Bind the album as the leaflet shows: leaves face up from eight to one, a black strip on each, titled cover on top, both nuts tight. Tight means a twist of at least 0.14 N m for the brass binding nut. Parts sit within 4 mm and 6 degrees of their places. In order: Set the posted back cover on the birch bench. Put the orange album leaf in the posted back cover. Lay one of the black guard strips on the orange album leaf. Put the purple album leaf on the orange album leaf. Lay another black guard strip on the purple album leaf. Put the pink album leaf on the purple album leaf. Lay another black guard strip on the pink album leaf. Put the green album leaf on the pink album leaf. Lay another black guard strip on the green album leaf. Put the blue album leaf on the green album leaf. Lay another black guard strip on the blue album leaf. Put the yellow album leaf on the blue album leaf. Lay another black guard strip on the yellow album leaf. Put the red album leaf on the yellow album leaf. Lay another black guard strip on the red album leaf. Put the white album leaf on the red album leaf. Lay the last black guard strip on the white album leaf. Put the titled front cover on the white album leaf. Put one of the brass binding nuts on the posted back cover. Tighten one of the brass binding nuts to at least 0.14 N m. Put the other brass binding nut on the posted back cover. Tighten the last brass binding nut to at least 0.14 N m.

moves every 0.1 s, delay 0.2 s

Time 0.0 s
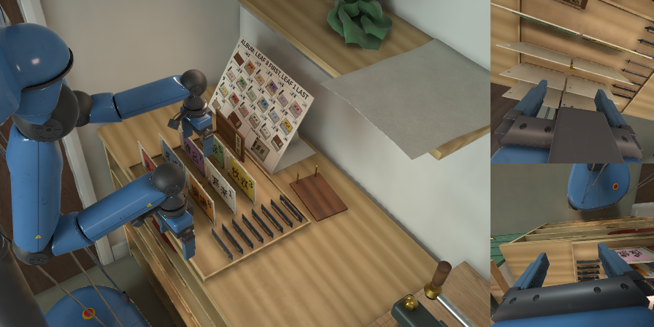C546 R464777451500600500437500578094e392742426 L470785548500600500563500422094e393734529

hold
B500499505
B500495517
B501491532
B501487546
B502484557
B502481564
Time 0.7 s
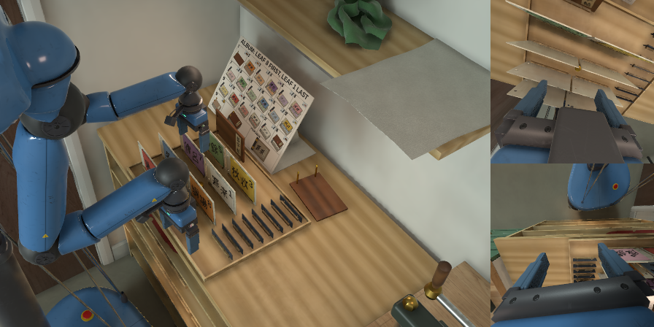C546 R466777456500600500432500573094e395742425 L465785553500600500568500427094e391734528

B502481567
B502481566
B502483560
B501486551
B501490539
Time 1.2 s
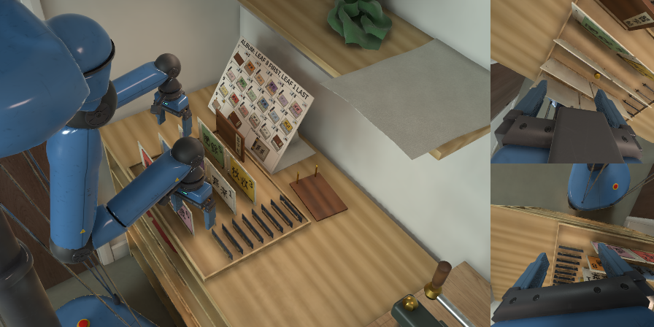C546 R473777474500600500416500554094e411742427 L449785567500600500584500446094e382734526

B501493524
hold
hold
hold
R507501507500501500460 L495496506500498500500
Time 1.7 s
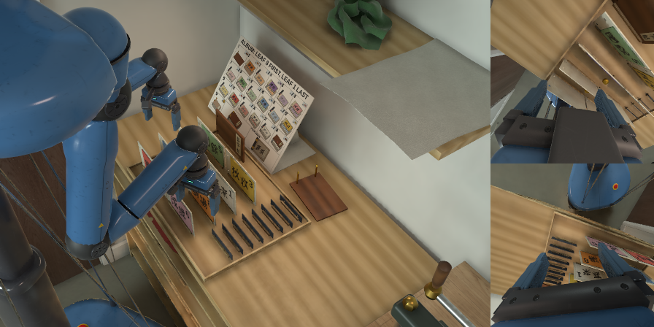C546 R475777482500600500411500545094e419742429 L441785572500600500589500455094e378734524

R517502517501501499460 L491493513500496500500
R529504528501502499460 L486489522500495500500
R539504537501502499500 L481485530500493500500
R545501543501503499460 L478482535500491500500
R546499545501503499464 L475480536500490500500
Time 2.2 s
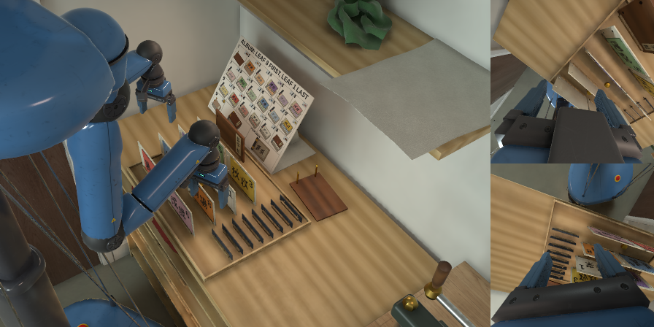C546 R484778490501600501412500547073e426745436 L435781579500600500592500461094e377733526

R546495544501503499500 L474481534500490501500
R545491543500503499500 L476482530500492501500
R545487542500503500500 L482486522500494500500
R545484542500503501500 L488490514500496500500
R545482542499503501500 L494495507
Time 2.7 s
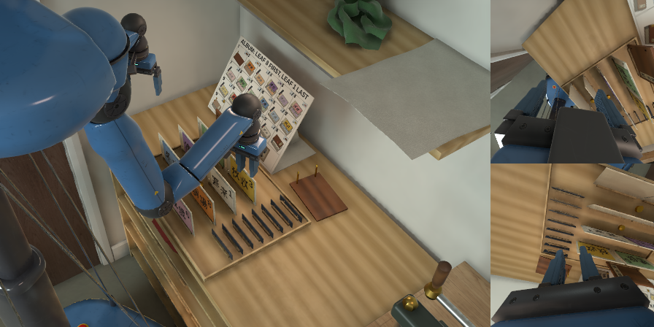C546 R510776515502600501415501552030e452744460 L423771598500600500597500477094e374730536

R544480542499504500500 L499499502501499500500
R543477541500504500500
R543477540500504500500 L500500499500500500500
R542481539500504500500
R538488535501504499500
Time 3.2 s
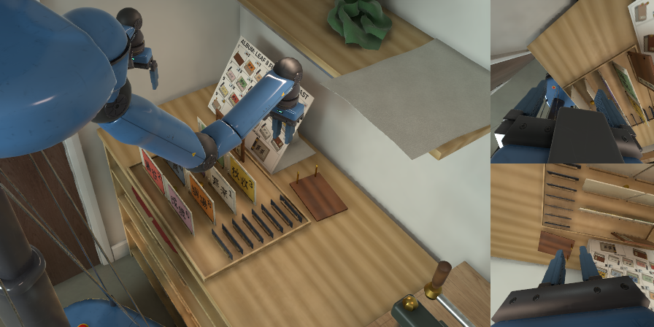C546 R535765538500600499419500558030e477729483 L421769601500600500598500480094e374729538

R524503522501503499500
R510516508
R502513501
R500504500
hold
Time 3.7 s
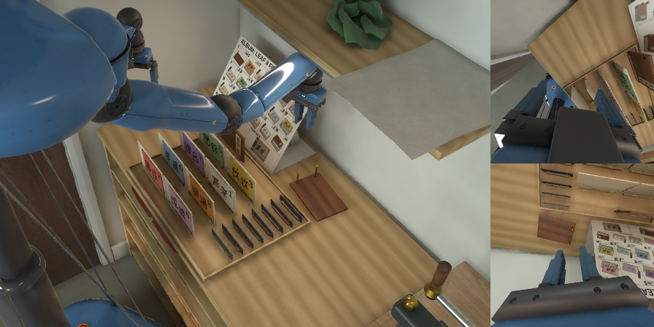C546 R549765551499600499422500562030e491710496 L421769601500600500598500480094e374729538

hold
hold
hold
hold
R499500499
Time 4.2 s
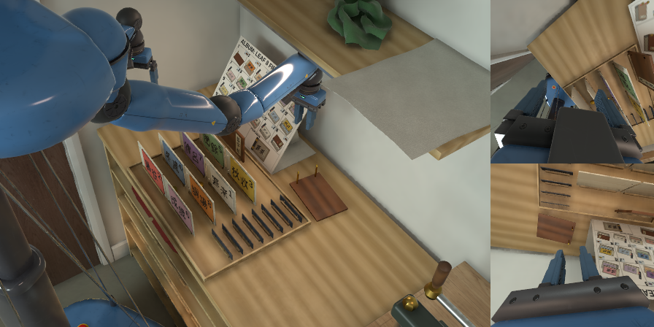C546 R549765551500600500422500562030e491711496 L420769601500600500598500480094e374729538

R499502499 L500502500
R500507499e500508500 L500507500e500508500
R500513500e500515500 L500513500e500515500
R500518500e500520500 L500518500e500519500
R500522501e500520500 L500522500e500520500
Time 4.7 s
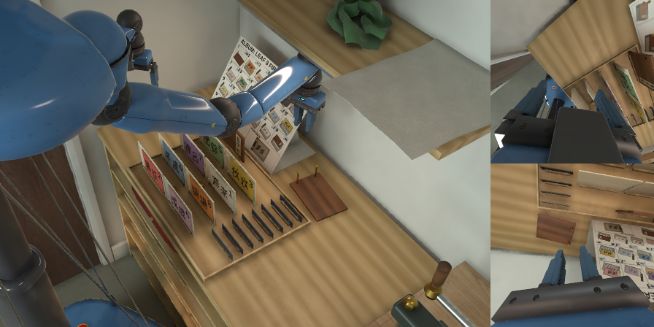C546 R549768550500600500422500562030e490712496 L420772600500600500598500480094e374730538

R500526500e500520500 L500526500e499521499
R500523500e500520500 L500523500e500520499
R500519500e500520500 L499519499e500520500
R500518500e500520500 L499518499e500520500
R500520499e500521500 L500520499e500520500
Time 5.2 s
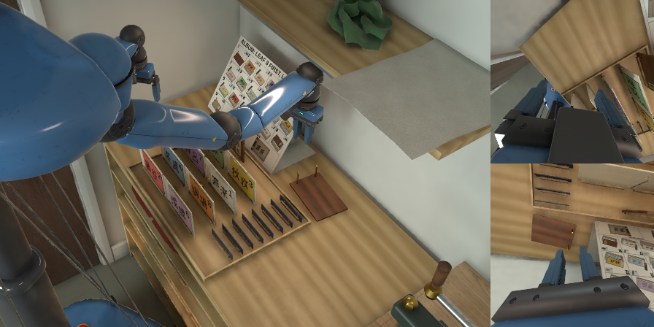C546 R549781551500600500422500562030e490723496 L421784601500600500598500480094e374741538

R500521499e500521499 L500521500e500520500
R500519500e500521500 L500519500e500520500
R500519500e500521500 L500519500e500520500
R499520500e500521500 L500520500e500520500
R499520500e500520500 L500520500e500520500
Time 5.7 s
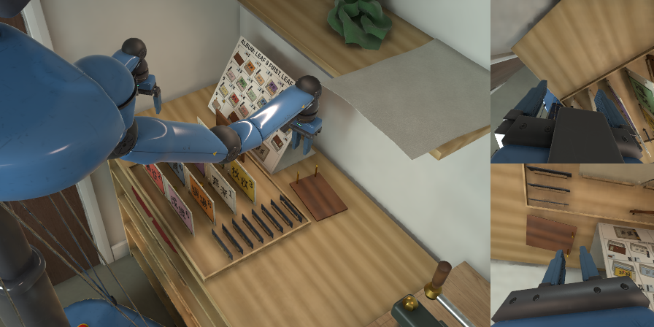C546 R549792551500600500422500562030e490735496 L421796601500600500598500480094e373753538

R500519500e500520500 L499519500e500520500
R500518500e500520500 L499519500e500520500
R500519500e500520500 L500519499e500520500
R500520500e500520500 L500519499e500520500
R500519500e500521500 L500519500e500520500
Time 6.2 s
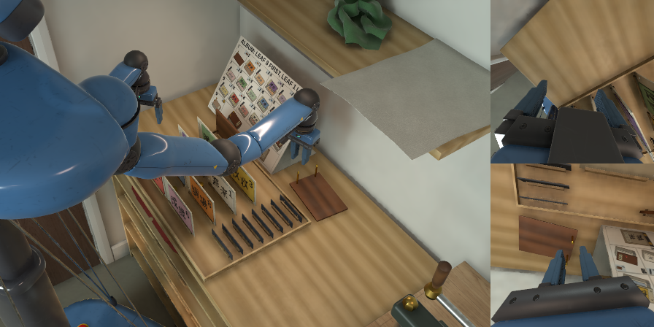C546 R549803551500600500422500562030e490746496 L420807601500600500598500480094e373764538

R500519499e500521500 L500519500e500520501
R500517499e500521500 L500517500e501520501
R500513500e500519500 L500513500e501518501
R500507500e500512500 L500508500e501511501
hold
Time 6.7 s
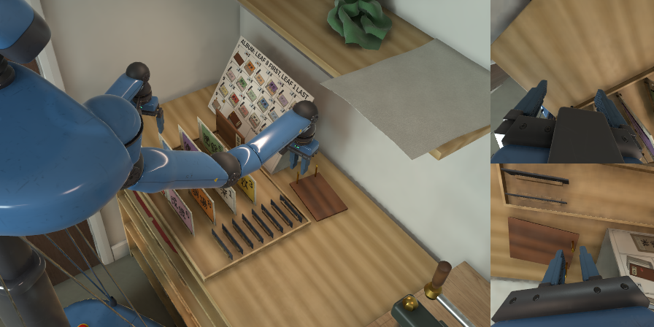C546 R549814550500600500422500562030e490758496 L421817601500600500598500480094e374776538

hold
hold
R499501500
hold
R500502500
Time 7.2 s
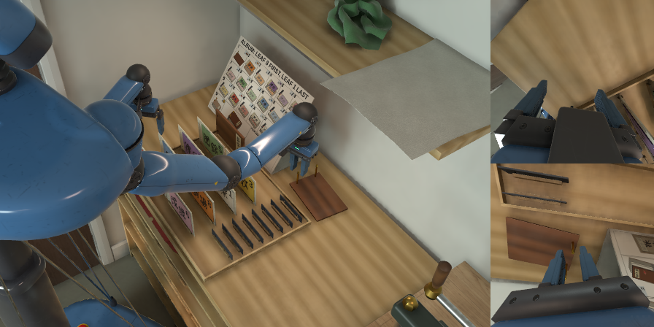C546 R549815550500600500422500562030e491760496 L421819601500600500598500480094e374778538

R500508500
R500514500
R500518500
R500520500
R500518500
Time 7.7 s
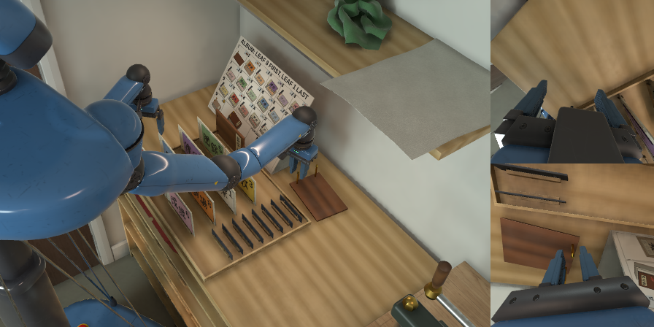C546 R549820551500600500422500562030e491760496 L421819601500600500598500480094e374778538

R500513500
R500506500
R500502500
hold
hold
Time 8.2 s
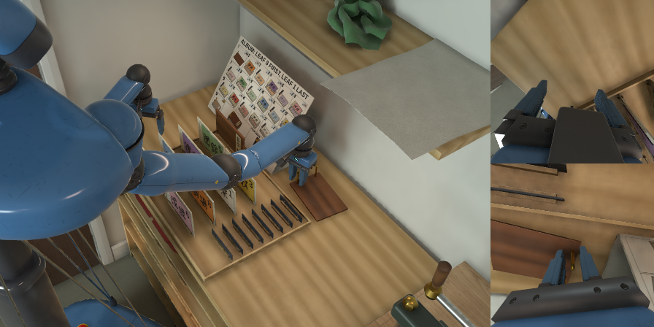C546 R549827551500600500422500562030e491760497 L421819601500600500598500480094e374778538

R500499500500500500470
hold
hold
hold
hold
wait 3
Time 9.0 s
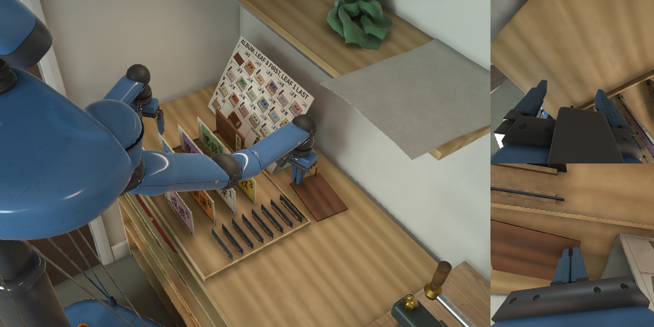C546 R549827551500600500422500562006e491760497 L421819601500600500598500480094e374778538

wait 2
R500493500
R500485500
R500482500
R499483499
R499489499
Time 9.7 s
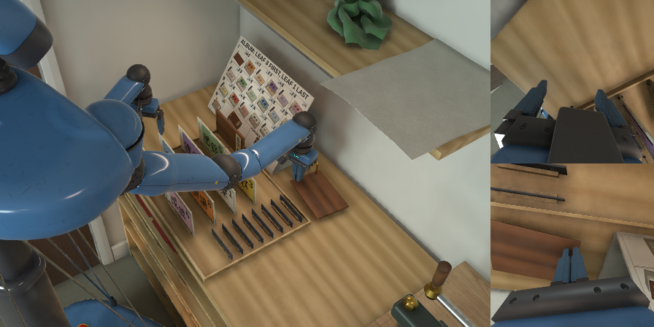C546 R549823551500600500422500562006e491760496 L421819601500600500598500480094e374778538

hold
hold
hold
hold
R500495500e500497500 L499496499e500497500
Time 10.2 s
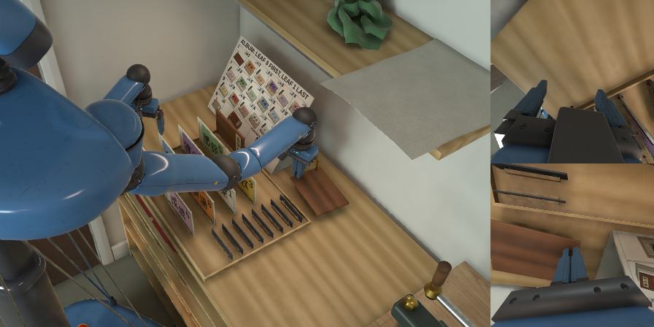C546 R549819551500600500422500562006e491760496 L421819601500600500598500480094e374778538

R500490500e500491500 L499490499e500491500
R500484500e500484500 L500484500e500484500
R500479499e500481500 L500480500e501480501
R500474499e500480500 L500475499e501479501
R500475500e500481500 L499475499e501479501
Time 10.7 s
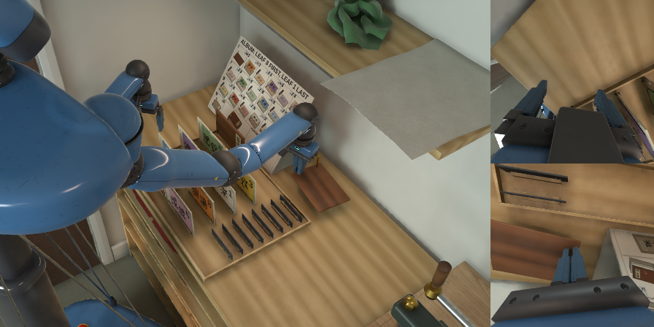C546 R549814551500600500422500562006e491756496 L421813601500600500598500480094e374775538

R500478500e500481500 L499478500e500480501
R499480500e499481500 L500481500e500480500
R499479500e499481500 L500480500e500480500
R500480500e500481500 L500481500e500480500
R500481499e500481500 L499481500e500481500
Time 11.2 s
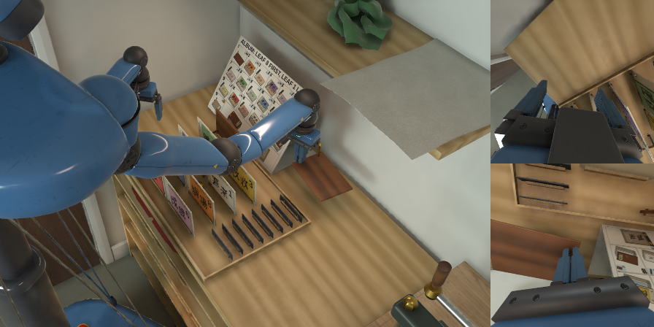C546 R549802551500600500422500562006e491745496 L421801601500600500598500480094e374763539

R500480499e500481500 L499480499e500480500
R500479500e500481500 L500480499e500480500
R500480500e500481500 L500481500e500481500
R499482500e500482500 L500482500e500481500
R500481500e499481500 L499481500e500481500
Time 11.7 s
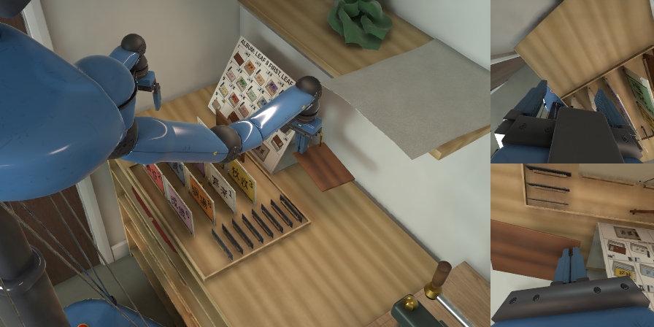C546 R549791551500600500422500562006e491734496 L421790601500600500598500480094e374752539

R500480500e500481500 L499481499e500481500
R500481499e500481500 L500482499e500481500
R499485499e499481499 L500486500e500481499
R500491500e499486500 L500491500e499486499
R500496500
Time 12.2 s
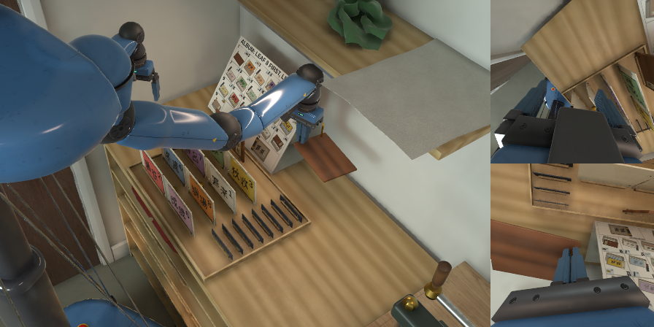C546 R549781551500600500422500562006e491724496 L421780601500600500598500480094e374742539

hold
R500499500
hold
hold
R500501494500505499500
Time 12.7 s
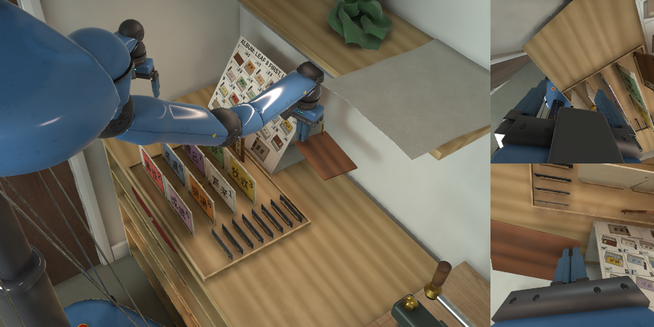C546 R549780551500600500422500562006e491720496 L421779601500600500598500480094e374738538

R500504488500510500500
R500507482499515500500
R501508477499519500500
R500509474500521500500
R499510473499521500500
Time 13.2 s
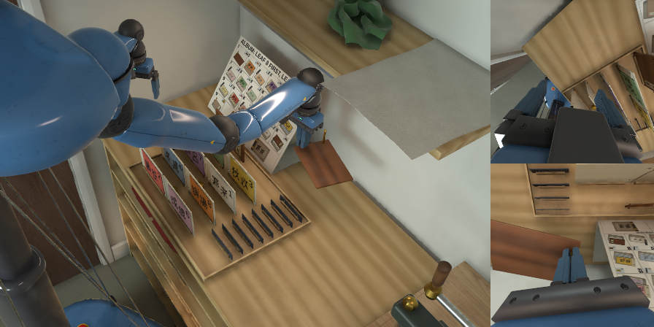C546 R549782545500600499434500575006e490724493 L421779601500600500598500480094e374738538

R499510473499521500500
R498508474499522500500
R498508473499522500500
R498509473499521500500
R497508473500521500500
